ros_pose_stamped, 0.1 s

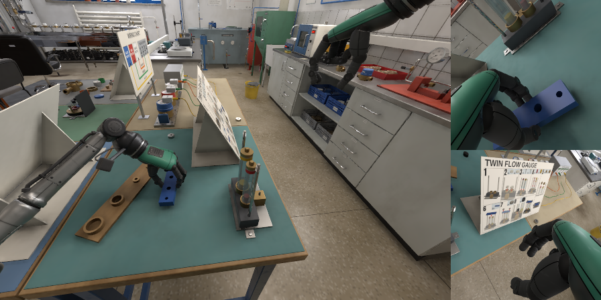R 521 -301 339, -1 0 -100, 86 50 -1, 41, tips 15 19 124, 24 75 125, 6 74 125, -10 40 66, -21 39 59. L 539 102 26, 0 -4 -100, 5 100 -4, 34, tips 16 -22 124, 23 -71 125, 6 -71 125, -10 -40 61, -21 -40 55. Base. Head -8 29. Camera 158 -13 443, 78 -12 -61, -14 -99 2
right_pose: {position: {x: 0.5210, y: -0.3014, z: 0.3387}, orientation: {x: -0.499, y: -0.867, z: 0.003, w: 0.004}}
right_gripper: {position: 0.0407}
right_thumb: {thumb_x: 0.0145, thumb_y: 0.0190, thumb_z: 0.1243}
right_index: {index_x: 0.0241, index_y: 0.0750, index_z: 0.1251}
right_middle: {middle_x: 0.0057, middle_y: 0.0744, middle_z: 0.1253}
right_ring: {ring_x: -0.0095, ring_y: 0.0401, ring_z: 0.0656}
right_little: {little_x: -0.0211, little_y: 0.0390, little_z: 0.0594}
left_pose: {position: {x: 0.5388, y: 0.1020, z: 0.0259}, orientation: {x: 0.025, y: 0.999, z: -0.021, w: 0.001}}
left_gripper: {position: 0.0338}
left_thumb: {thumb_x: 0.0155, thumb_y: -0.0224, thumb_z: 0.1244}
left_index: {index_x: 0.0232, index_y: -0.0711, index_z: 0.1251}
left_middle: {middle_x: 0.0062, middle_y: -0.0712, middle_z: 0.1254}
left_ring: {ring_x: -0.0095, ring_y: -0.0402, ring_z: 0.0606}
left_little: {little_x: -0.0207, little_y: -0.0397, little_z: 0.0549}
base: {forward: 0.0000, left: 0.0000, turn_left: 0.000}
head: {pan: -0.141, tilt: 0.508}

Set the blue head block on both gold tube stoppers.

right_pose: {position: {x: 0.5208, y: -0.3016, z: 0.3387}, orientation: {x: -0.499, y: -0.867, z: 0.003, w: 0.004}}
right_gripper: {position: 0.0409}
right_thumb: {thumb_x: 0.0146, thumb_y: 0.0191, thumb_z: 0.1243}
right_index: {index_x: 0.0241, index_y: 0.0756, index_z: 0.1256}
right_ring: {ring_x: -0.0096, ring_y: 0.0402, ring_z: 0.0647}
right_little: {little_x: -0.0207, little_y: 0.0382, little_z: 0.0588}
left_pose: {position: {x: 0.5320, y: 0.0878, z: 0.0545}, orientation: {x: 0.024, y: 0.999, z: -0.021, w: 0.001}}
left_gripper: {position: 0.0192}
left_thumb: {thumb_x: 0.0185, thumb_y: -0.0566, thumb_z: 0.1121}
left_index: {index_x: 0.0213, index_y: -0.0527, index_z: 0.1201}
left_middle: {middle_x: 0.0055, middle_y: -0.0529, middle_z: 0.1191}
left_ring: {ring_x: -0.0095, ring_y: -0.0402, ring_z: 0.0576}
left_little: {little_x: -0.0207, little_y: -0.0397, little_z: 0.0529}
